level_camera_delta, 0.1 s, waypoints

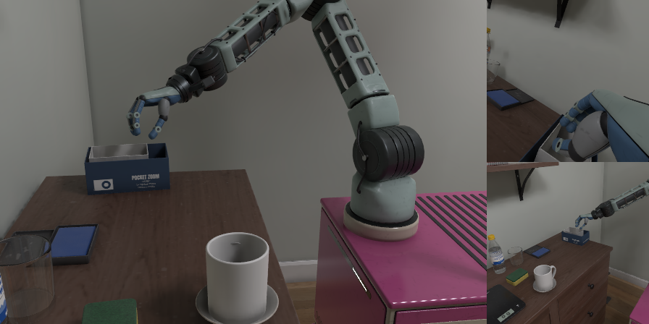R -206 295 991, -20 84 -50, -87 -38 -30, 17, tips 13 24 104, 17 55 106, 4 54 105, -10 55 102, -23 57 92. Camera 415, 0 34 94, 100 -1 0

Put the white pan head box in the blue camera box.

R500497500500500500506t500495500i500504499m500505500r500504500l500504500
